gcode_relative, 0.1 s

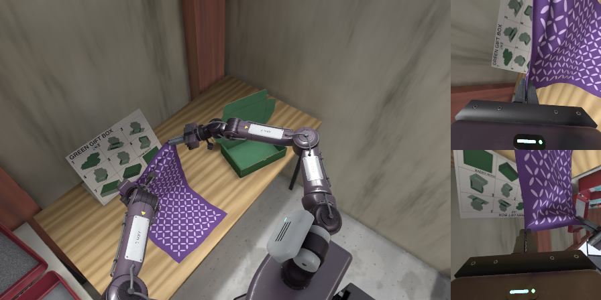R 746 -204 1120, 69 64 -35, -68 73 1, 2. L 721 64 1100, 77 -14 -63, -64 -16 -75, 2. Base. Camera 53 302 2073, 39 -50 -77, -78 -63 1

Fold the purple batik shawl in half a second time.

T1 G91 G1 X3.7 Y-0.7 Z-5.8 A-0.1 B-0.6 C-0.4 S0.5
T2 G91 G1 X3.5 Y-1.3 Z-5.0 A0.1 B-0.5 C-0.2 S2.1
